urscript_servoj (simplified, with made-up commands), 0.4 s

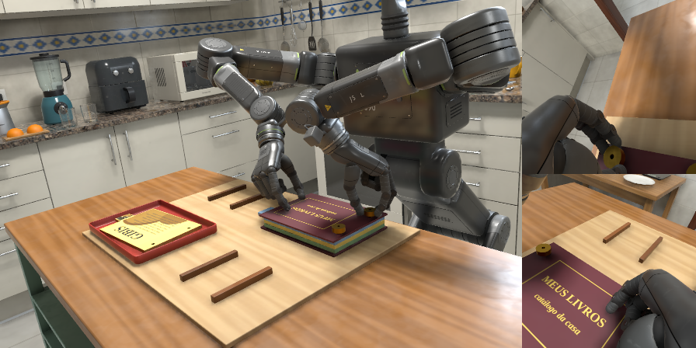R joints 114 35 -123 122 -136 33 -70, 431 -2 56, -13 45 -88, 96 28 0, 31, tips 17 15 124, 16 79 125, 6 44 72, -10 40 64, -21 39 58. L joints 109 25 -112 101 112 -108 -162, 393 170 59, 0 0 -100, 60 -80 0, 18, tips 16 -29 124, 24 -62 125, 6 -63 125, -10 -43 56, -22 -42 51. Torso joints 240. Base. Camera 1058 671 395, -61 -74 -29, -75 65 -12
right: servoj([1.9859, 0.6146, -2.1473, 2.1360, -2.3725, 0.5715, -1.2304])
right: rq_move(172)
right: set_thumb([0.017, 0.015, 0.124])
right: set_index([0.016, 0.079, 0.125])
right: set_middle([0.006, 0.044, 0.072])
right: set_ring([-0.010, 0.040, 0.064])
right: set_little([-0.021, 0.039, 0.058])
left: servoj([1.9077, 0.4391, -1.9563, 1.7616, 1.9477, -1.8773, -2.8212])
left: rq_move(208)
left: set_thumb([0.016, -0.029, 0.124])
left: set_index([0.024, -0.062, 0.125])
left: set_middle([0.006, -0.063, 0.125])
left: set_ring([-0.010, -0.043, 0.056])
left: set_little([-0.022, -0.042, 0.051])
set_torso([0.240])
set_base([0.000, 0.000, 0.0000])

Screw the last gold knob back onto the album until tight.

right: servoj([1.9803, 0.6132, -2.1463, 2.1377, -2.3784, 0.5798, -1.2253])
right: rq_move(171)
right: set_thumb([0.015, 0.015, 0.124])
right: set_index([0.015, 0.079, 0.126])
right: set_middle([0.006, 0.044, 0.071])
left: servoj([1.8990, 0.5284, -1.9640, 1.6254, 2.2222, -1.7519, -2.3589])
left: rq_move(189)
left: set_thumb([0.016, -0.026, 0.124])
left: set_index([0.024, -0.067, 0.125])
left: set_middle([0.006, -0.067, 0.125])
set_torso([0.239])
set_base([0.000, 0.000, 0.0002])
